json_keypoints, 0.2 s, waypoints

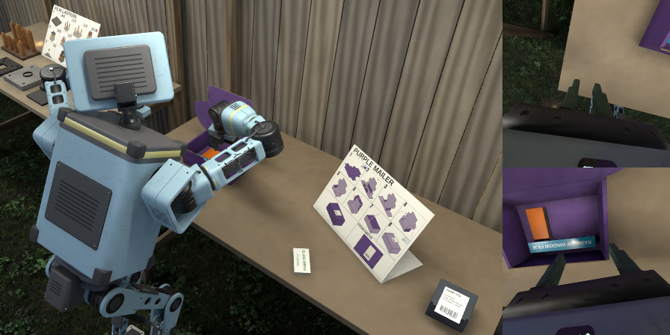R 530 -85 140, 18 1 -98, 10 -99 1, 81. L 404 268 163, 1 0 -100, 0 -100 0, 25. Base. Camera -751 -1020 1324, 66 42 -62, 56 -83 4
{"right": {"points": [508.6, -86.1, 258.2, 524.9, -34.4, 139.8, 535.4, -135.1, 140.6]}, "left": {"points": [403.0, 267.9, 282.6, 403.9, 245.2, 162.6, 403.8, 290.7, 162.6]}, "base": [0.0, 0.0, 0.000]}

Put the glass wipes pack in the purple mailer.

{"right": {"points": [488.6, -137.2, 260.8, 499.7, -85.7, 141.7, 514.6, -185.8, 142.8]}, "left": {"points": [403.0, 267.8, 282.6, 403.9, 245.3, 162.6, 403.8, 290.8, 162.7]}, "base": [0.0, -0.1, 0.000]}
